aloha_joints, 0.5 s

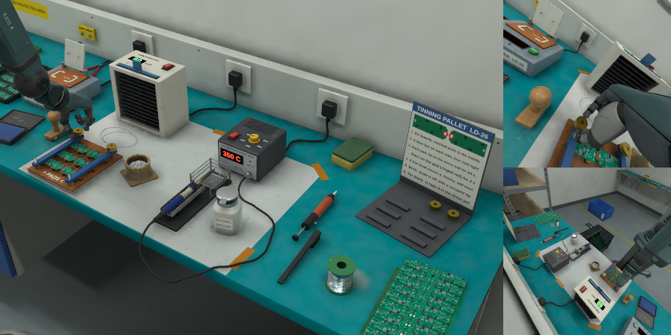R joints -21 29 136 -22 12, 467 182 50, -2 12 -99, 98 21 0, 17, tips 15 25 124, 15 69 125, 7 44 70. Torso joints 574. Base. Camera 38 -1150 917, 47 65 -60, 81 -59 0
[-0.372, 0.500, 2.372, -0.391, 0.207, 0.17, 0.015, 0.025, 0.124, 0.015, 0.069, 0.125, 0.007, 0.044, 0.070, 0.574, 0.000, 0.000, 0.000]

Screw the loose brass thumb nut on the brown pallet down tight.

[-0.387, 0.498, 2.356, -0.364, 0.031, 0.18, 0.015, 0.025, 0.124, 0.015, 0.068, 0.125, 0.007, 0.044, 0.073, 0.574, 0.000, 0.000, 0.000]
